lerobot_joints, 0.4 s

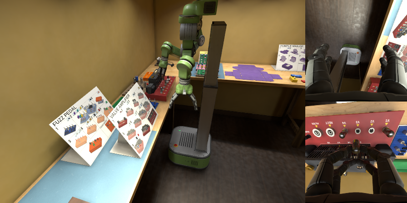R joints -60 -31 76 71 103 151 83, 304 83 187, 21 -9 -97, 4 100 -8, 15, tips 18 -16 147, 18 16 146, -18 7 143, -18 -7 143. L joints 96 -29 89 54 118 151 -151, 43 573 204, 0 0 -100, 99 12 0, 126, tips 18 74 147, 18 -74 147, -18 -74 147, -18 74 147. Torso joints 839. Base. Camera -44 1382 722, 28 -81 -51, -95 -30 -4
{"right_j1.pos": -60.3, "right_j2.pos": -31.3, "right_j3.pos": 76.4, "right_j4.pos": 71.4, "right_j5.pos": 103.1, "right_j6.pos": 151.0, "right_j7.pos": 83.2, "right_grip.pos": 12, "right_thumb_x.pos": 18.5, "right_thumb_y.pos": -15.6, "right_thumb_z.pos": 146.6, "right_index_x.pos": 18.4, "right_index_y.pos": 15.6, "right_index_z.pos": 146.3, "right_middle_x.pos": -18.4, "right_middle_y.pos": 6.8, "right_middle_z.pos": 142.9, "right_ring_x.pos": -18.4, "right_ring_y.pos": -6.5, "right_ring_z.pos": 142.7, "left_j1.pos": 95.6, "left_j2.pos": -28.6, "left_j3.pos": 88.7, "left_j4.pos": 53.9, "left_j5.pos": 117.5, "left_j6.pos": 150.9, "left_j7.pos": -151.5, "left_grip.pos": 100, "left_thumb_x.pos": 18.4, "left_thumb_y.pos": 74.0, "left_thumb_z.pos": 146.6, "left_index_x.pos": 18.4, "left_index_y.pos": -74.1, "left_index_z.pos": 146.5, "left_middle_x.pos": -18.4, "left_middle_y.pos": -74.1, "left_middle_z.pos": 146.5, "left_ring_x.pos": -18.4, "left_ring_y.pos": 74.1, "left_ring_z.pos": 146.5, "t1.pos": 838.6, "forward.pos": 0.0, "left.pos": 0.0, "turn_left.pos": 0.0}

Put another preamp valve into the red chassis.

{"right_j1.pos": -62.3, "right_j2.pos": -29.5, "right_j3.pos": 61.4, "right_j4.pos": 80.8, "right_j5.pos": 108.9, "right_j6.pos": 142.6, "right_j7.pos": 112.5, "right_grip.pos": 1, "right_thumb_x.pos": 18.3, "right_thumb_y.pos": -7.1, "right_thumb_z.pos": 142.7, "right_index_x.pos": 18.4, "right_index_y.pos": 2.5, "right_index_z.pos": 141.3, "right_middle_x.pos": -18.4, "right_middle_y.pos": 3.7, "right_middle_z.pos": 141.8, "right_ring_x.pos": -18.4, "right_ring_y.pos": -3.6, "right_ring_z.pos": 141.8, "left_j1.pos": 95.7, "left_j2.pos": -28.7, "left_j3.pos": 89.0, "left_j4.pos": 53.8, "left_j5.pos": 117.4, "left_j6.pos": 151.1, "left_j7.pos": -151.6, "left_grip.pos": 100, "left_thumb_x.pos": 18.4, "left_thumb_y.pos": 74.0, "left_thumb_z.pos": 146.6, "left_index_x.pos": 18.4, "left_index_y.pos": -74.1, "left_index_z.pos": 146.5, "left_middle_x.pos": -18.4, "left_middle_y.pos": -74.1, "left_middle_z.pos": 146.5, "left_ring_x.pos": -18.4, "left_ring_y.pos": 74.1, "left_ring_z.pos": 146.5, "t1.pos": 837.4, "forward.pos": 0.0, "left.pos": 0.0, "turn_left.pos": 0.0}
